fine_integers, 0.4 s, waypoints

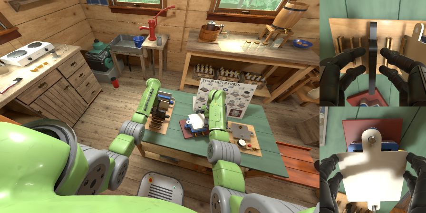R 579 -195 127, 0 0 -100, -91 -41 -1, 114, tips 19 -65 148, 18 65 148, -18 65 148, -18 -65 149. L 581 177 132, 0 0 -100, 100 -6 0, 24, tips 19 20 146, 18 -20 146, -18 -20 146, -18 20 147. Base. Camera 107 17 839, 58 14 -80, 24 -97 0
57894,-19451,12740,-26359,16988,-21,11381,1854,-6531,14828,1842,6451,14804,-1842,6465,14825,-1843,-6496,14850,58100,17724,13174,-22817,-21592,42,2418,1851,1996,14639,1842,-2022,14626,-1842,-2048,14614,-1842,1985,14667,0,0,0

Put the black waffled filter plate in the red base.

57805,-19495,12170,-26364,16976,-22,9877,1850,-4191,15070,1842,2840,15009,-1842,2856,15029,-1842,-2841,15097,58122,17765,12624,-22819,-21598,37,2446,1851,1996,14637,1842,-2106,14624,-1842,-2062,14620,-1842,2039,14663,-3,-1,3
